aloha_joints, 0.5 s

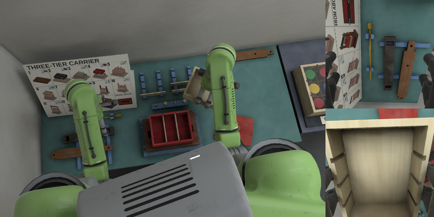R joints 2 -32 73 72 62 -150 -89, 423 -211 203, -1 0 -100, -85 52 1, 116, tips 18 -68 147, 18 64 147, -18 64 147, -18 -66 147. L joints 2 -33 60 86 60 -148 58, 392 210 173, 0 0 -100, -100 0 0, 126, tips 18 74 147, 18 -74 147, -18 -74 147, -18 74 147. Torso joints 830. Base. Camera 94 4 1235, 26 -3 -96, -15 -99 -1
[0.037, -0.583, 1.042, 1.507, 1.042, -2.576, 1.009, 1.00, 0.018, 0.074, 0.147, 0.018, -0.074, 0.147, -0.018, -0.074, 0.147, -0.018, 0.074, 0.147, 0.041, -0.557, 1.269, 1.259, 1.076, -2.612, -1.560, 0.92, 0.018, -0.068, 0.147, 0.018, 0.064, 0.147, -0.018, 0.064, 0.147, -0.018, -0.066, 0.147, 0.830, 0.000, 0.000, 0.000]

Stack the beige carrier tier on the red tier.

[0.038, -0.573, 1.022, 1.509, 1.029, -2.559, 0.996, 1.00, 0.018, 0.074, 0.147, 0.018, -0.074, 0.147, -0.018, -0.074, 0.147, -0.018, 0.074, 0.147, -0.312, -0.793, 1.311, 1.432, 1.026, -2.552, -1.615, 0.80, 0.018, -0.048, 0.151, 0.018, 0.022, 0.147, -0.018, 0.021, 0.147, -0.018, -0.023, 0.148, 0.834, 0.000, 0.000, 0.000]
